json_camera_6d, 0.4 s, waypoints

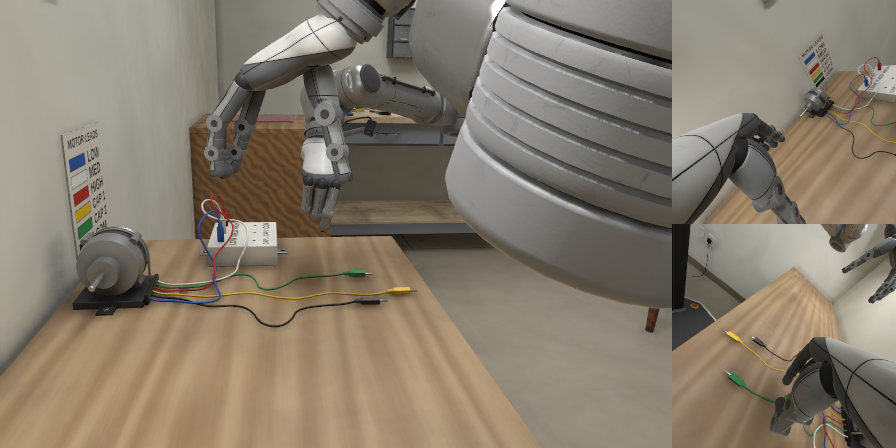R -22 4 911, -12 94 33, 2 33 -94, 10, tips 17 32 122, 18 70 124, 7 47 80, -11 44 71. L -51 -59 540, -2 96 29, 98 8 -18, 104, tips 9 10 133, 25 -112 135, 6 -113 135, -11 -113 131. Camera 1157, 2 -96 -29
{"right": {"position": [-0.022, 0.004, 0.911], "rotation": [0.993, 0.103, 0.057, 0.020, 0.331, -0.943], "gripper": 0.010, "thumb": [0.017, 0.032, 0.122], "index": [0.018, 0.070, 0.124], "middle": [0.007, 0.047, 0.080], "ring": [-0.011, 0.044, 0.071]}, "left": {"position": [-0.051, -0.059, 0.540], "rotation": [0.198, -0.278, 0.940, 0.980, 0.077, -0.183], "gripper": 0.104, "thumb": [0.009, 0.010, 0.133], "index": [0.025, -0.112, 0.135], "middle": [0.006, -0.113, 0.135], "ring": [-0.011, -0.113, 0.131]}}

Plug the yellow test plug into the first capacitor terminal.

{"right": {"position": [0.056, 0.056, 0.853], "rotation": [0.937, -0.349, -0.009, 0.105, 0.309, -0.945], "gripper": 0.010, "thumb": [0.017, 0.032, 0.122], "index": [0.017, 0.070, 0.124], "middle": [0.007, 0.047, 0.080], "ring": [-0.011, 0.044, 0.071]}, "left": {"position": [-0.051, -0.059, 0.540], "rotation": [0.198, -0.278, 0.940, 0.980, 0.078, -0.183], "gripper": 0.104, "thumb": [0.009, 0.010, 0.133], "index": [0.025, -0.112, 0.135], "middle": [0.006, -0.113, 0.135], "ring": [-0.011, -0.113, 0.131]}}
